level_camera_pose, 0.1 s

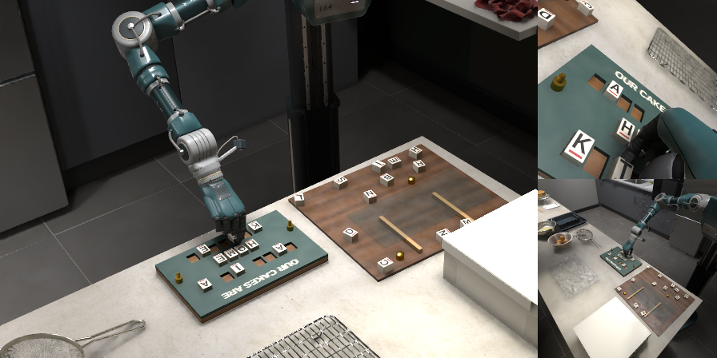R -166 1231 1563, 1 100 0, 55 -1 -84, 13, tips 15 26 124, 15 64 125, 7 45 63, -10 42 56, -22 41 51. Base. Camera 1268, -4 57 82, 100 7 0
R459808641501600500555499416013t500500500i500500500m500500500r500500500l500500500 B500500500

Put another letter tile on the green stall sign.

R458808641501600500555499416000t500504499i500497499l501500501
